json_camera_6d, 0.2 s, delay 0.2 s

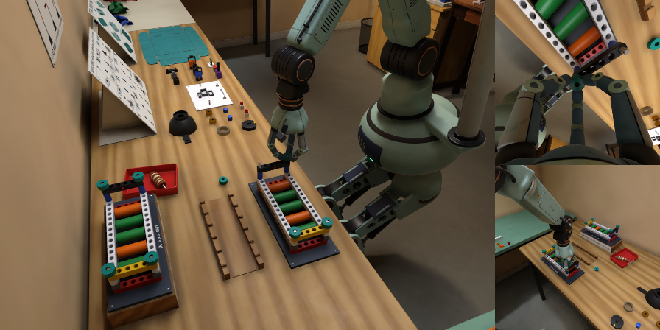R 108 -30 942, 3 77 64, -66 -46 59, 19, tips 0 -19 146, 16 8 146, -13 8 146. Base. Camera 683, -3 -77 -64
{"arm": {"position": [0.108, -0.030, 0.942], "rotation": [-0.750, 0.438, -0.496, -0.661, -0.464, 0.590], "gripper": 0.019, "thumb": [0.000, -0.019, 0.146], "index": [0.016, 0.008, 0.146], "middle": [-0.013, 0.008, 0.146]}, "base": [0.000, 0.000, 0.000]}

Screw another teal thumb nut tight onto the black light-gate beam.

{"arm": {"position": [0.110, -0.029, 0.941], "rotation": [-0.981, -0.099, 0.167, 0.192, -0.628, 0.754], "gripper": 0.004, "thumb": [0.000, -0.004, 0.138], "index": [-0.003, -0.003, 0.134], "middle": [0.005, -0.003, 0.135]}, "base": [0.000, 0.000, 0.000]}
